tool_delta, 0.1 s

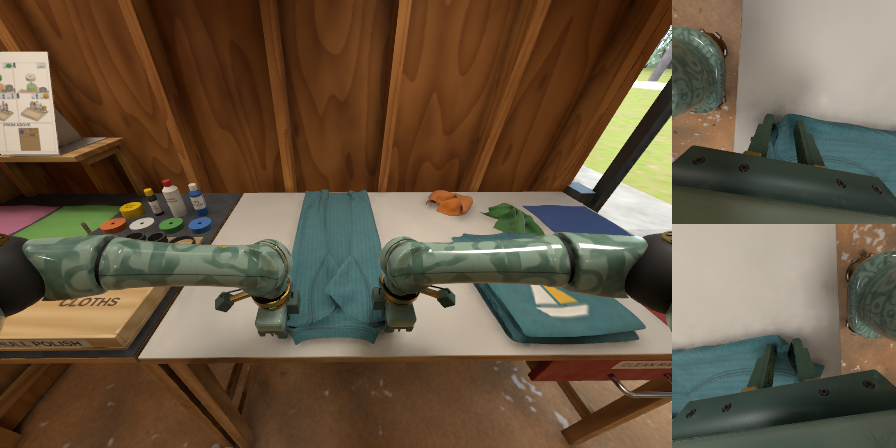R 116 482 308, 0 99 15, 1 15 -99, 26. L -115 482 297, 1 99 13, -1 -13 99, 30. Base. Head 0 35. Camera 1317, 0 58 82, 100 0 0

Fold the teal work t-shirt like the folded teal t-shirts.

R500497502499500500495 L499505505498500500490 B500500500
